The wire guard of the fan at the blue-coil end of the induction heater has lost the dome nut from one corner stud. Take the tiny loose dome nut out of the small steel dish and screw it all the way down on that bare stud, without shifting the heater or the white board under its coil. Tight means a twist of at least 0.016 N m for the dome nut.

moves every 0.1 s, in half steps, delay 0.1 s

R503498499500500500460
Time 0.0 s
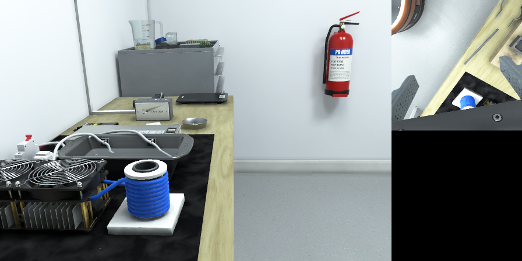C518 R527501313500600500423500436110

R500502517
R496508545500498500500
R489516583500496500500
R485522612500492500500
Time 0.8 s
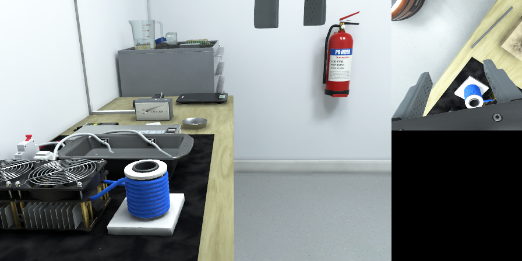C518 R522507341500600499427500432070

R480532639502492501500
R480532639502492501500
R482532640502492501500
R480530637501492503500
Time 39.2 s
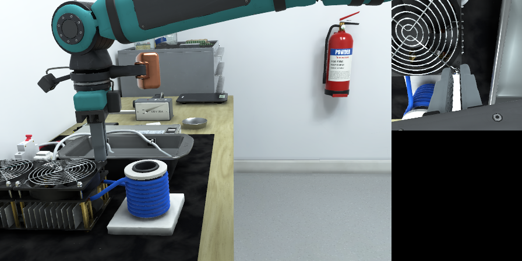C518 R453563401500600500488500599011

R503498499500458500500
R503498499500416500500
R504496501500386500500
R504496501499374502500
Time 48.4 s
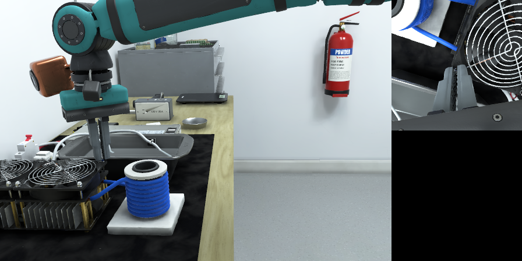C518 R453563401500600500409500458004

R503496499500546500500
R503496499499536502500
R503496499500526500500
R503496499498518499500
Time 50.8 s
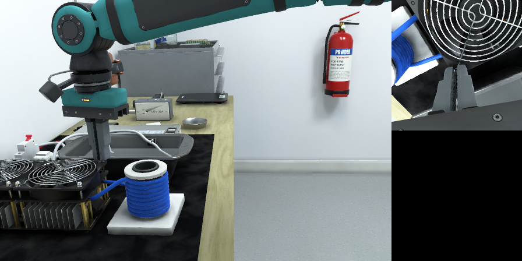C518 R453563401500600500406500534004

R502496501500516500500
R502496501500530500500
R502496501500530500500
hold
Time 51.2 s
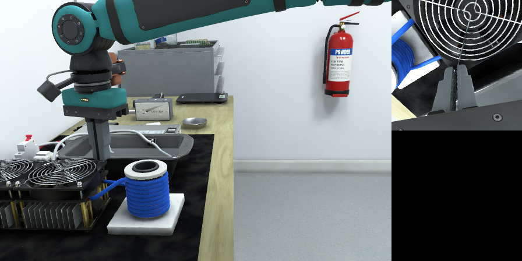C518 R453563401500600500410500543004

hold
R503496499
hold
R503496499500500500510
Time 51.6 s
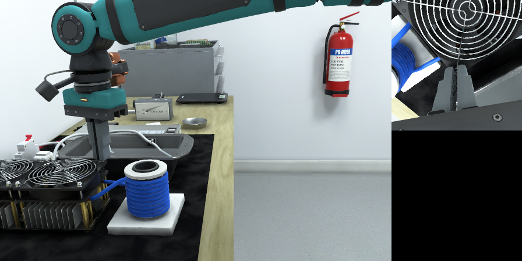C518 R453563401500600500411500547004

R503496499500500500508
R502492501500500500540
R502472501500500500540
R504444501500500500540
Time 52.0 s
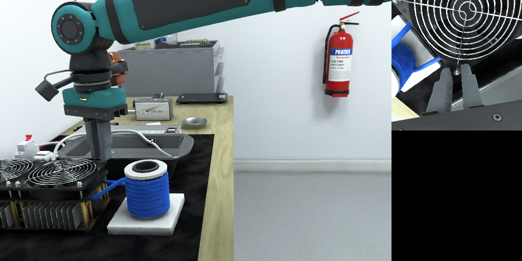C518 R453562401500600500411500546035

R504408499499500502524
R504386499
R503394499
R503418499
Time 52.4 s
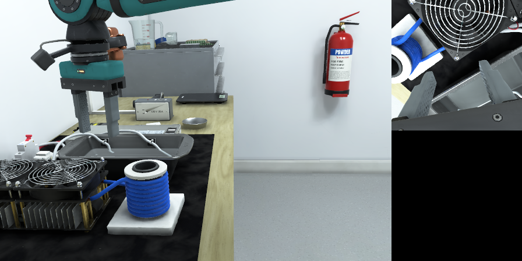C518 R453546401499600500411499546059

R502454501
hold
hold
hold
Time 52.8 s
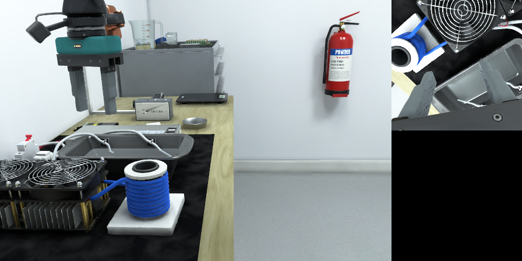C518 R453541401500600500411500546059

hold
hold
hold
hold
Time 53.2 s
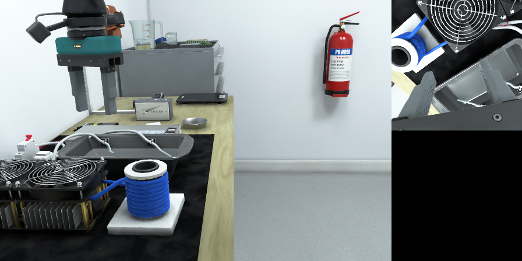C518 R453541401500600500411500546059

R503496499
hold
hold
hold
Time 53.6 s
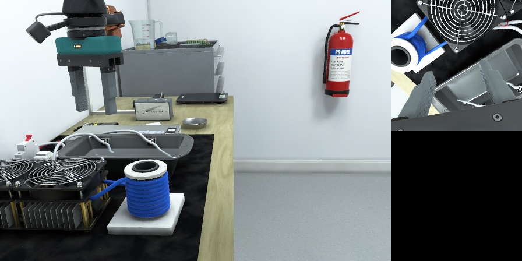C518 R453541401500600500411500546059

done
